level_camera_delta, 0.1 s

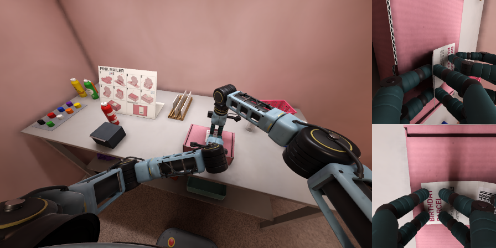R 152 479 427, 1 100 3, -28 3 -96, 12, tips 19 -14 131, 19 14 131, -19 14 131, -19 -14 131. L 128 471 347, 20 66 73, 18 -75 63, 0, tips 19 5 131, 19 -8 131, -19 -5 131, -19 7 130. Base. Head 14 45. Camera 572, 0 71 71, 100 0 0

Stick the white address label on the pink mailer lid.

R500511499500500500501t500500500i500500500m500500500r500500500 L500500500t500494497i500509496m500508496r500492497 B500500500 E499500
